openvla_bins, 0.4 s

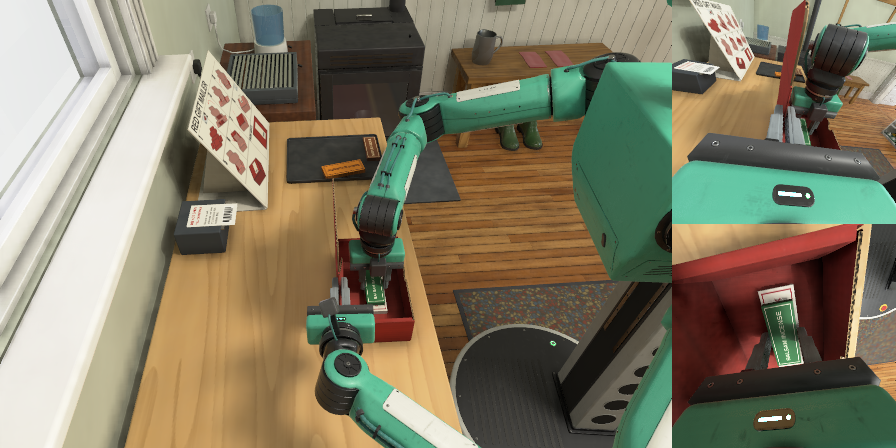R 84 131 1011, 1 71 71, 100 -4 3, 40. L 7 113 838, -1 -57 82, 100 -2 -1, 5. Base. Camera 836, -1 -71 -70

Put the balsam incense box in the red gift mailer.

129 105 109 128 128 128 139 128 128 128 128 128 128 0 128 128 128
